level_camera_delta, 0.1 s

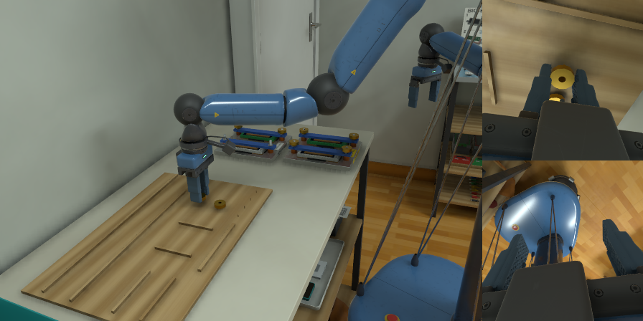R 606 486 1397, 0 100 0, 87 0 50, 94. L -137 529 910, 0 100 -1, 39 1 92, 29. Base. Camera 567, -3 44 90, 100 6 0

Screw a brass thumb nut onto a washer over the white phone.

R500500500 L502462509500492500489 B500500500
